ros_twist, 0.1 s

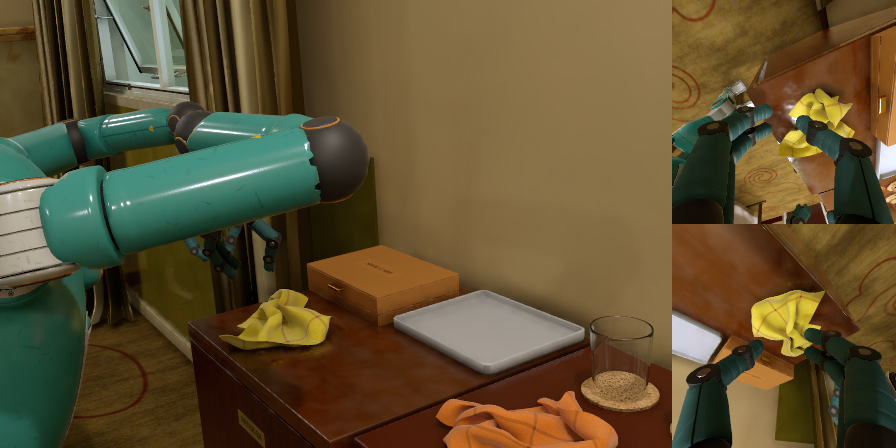R 417 2 156, 31 19 -93, -67 73 -8, 44, tips 0 -31 145, 12 30 147, -12 30 147. L 438 201 130, 5 -13 -99, 90 -43 10, 26, tips 0 22 145, 12 -21 147, -12 -21 147. Base. Camera -37 -1070 520, 48 84 -26, 85 -51 -7

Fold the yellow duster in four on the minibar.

right_twist: {linear: {x: -0.029, y: 0.019, z: -0.042}, angular: {x: -0.17, y: -0.09, z: 0.64}}
right_gripper: {position: 0.044}
right_thumb: {thumb_x: 0.000, thumb_y: 0.000, thumb_z: 0.000}
right_index: {index_x: 0.000, index_y: 0.000, index_z: 0.000}
right_middle: {middle_x: 0.000, middle_y: 0.000, middle_z: 0.000}
left_twist: {linear: {x: 0.029, y: -0.072, z: -0.047}, angular: {x: -0.03, y: 0.12, z: 0.34}}
left_gripper: {position: 0.025}
left_thumb: {thumb_x: 0.000, thumb_y: 0.000, thumb_z: 0.000}
left_index: {index_x: 0.000, index_y: 0.000, index_z: 0.000}
left_middle: {middle_x: 0.000, middle_y: 0.000, middle_z: 0.000}
cmd_vel: {linear: {x: 0.000, y: 0.000}, angular: {z: 0.00}}
